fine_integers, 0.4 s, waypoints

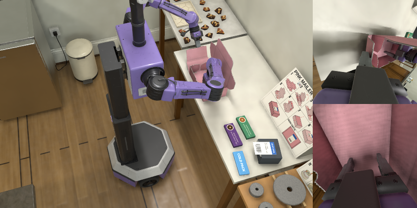R 486 -24 15, 0 0 -100, 100 0 0, 70. L 505 236 101, 11 -57 -82, -7 -82 56, 0. Base. Camera -202 -1156 1626, 16 56 -82, 96 -29 -1
48597,-2381,1488,22180,22242,8,6995,50501,23602,10122,25331,-453,1684,0,0,0,0

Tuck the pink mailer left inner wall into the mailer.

48527,-2427,584,22213,22234,-58,7023,50698,23491,10025,25307,-480,1693,0,22,0,-5
